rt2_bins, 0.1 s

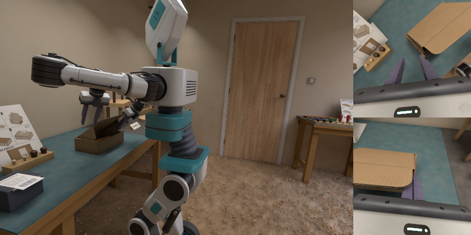R 451 -107 115, 70 4 -71, 3 -100 -3, 2. L 419 170 201, 45 -13 -89, -47 -87 -11, 48. Base. Camera -330 892 434, 34 -92 -20, -93 -36 5

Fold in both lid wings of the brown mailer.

0 128 128 128 128 128 128 255 129 127 142 136 136 96 99 128 128 128
